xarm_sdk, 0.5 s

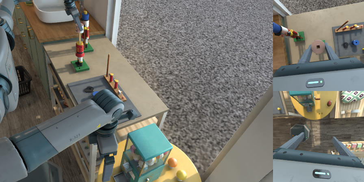R 408 -495 483, 0 0 -100, 0 -100 0, 128. L 510 632 360, 33 7 -94, 20 -98 0, 55. Base. Camera 284 -872 1168, 35 66 -67, 93 -33 16
right.set_servo_cartesian([407.9, -494.6, 482.9, -180.0, 0.1, 0.0])
right.set_gripper_position(850)
left.set_servo_cartesian([510.3, 631.9, 360.2, -179.9, -20.0, 11.7])
left.set_gripper_position(365)
base.move(0.0, 0.0, 0.0)

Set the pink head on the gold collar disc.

right.set_servo_cartesian([408.0, -494.6, 482.9, -179.9, 0.0, 0.0])
left.set_servo_cartesian([510.1, 631.5, 328.7, -179.9, -20.1, 11.7])
left.set_gripper_position(298)
base.move(0.0, -0.1, 0.0)
